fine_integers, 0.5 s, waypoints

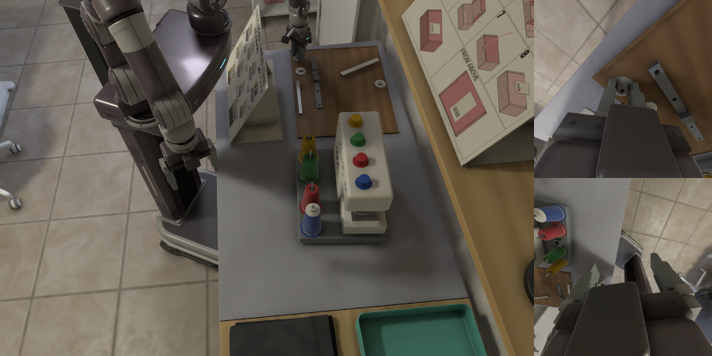R 274 -327 378, 0 0 -100, -64 -76 0, 94. L 222 530 24, 0 0 -100, 90 -43 0, 26. Base. Camera 696 -778 1226, -25 49 -83, 92 39 -5
27446,-32674,37759,-29480,10773,-38,9400,22206,53018,2392,26508,16784,19,2640,0,0,0

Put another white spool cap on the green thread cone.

27455,-32651,37766,-29466,10769,-27,9400,22624,52549,4258,26639,16549,-7,1098,2,3,-1
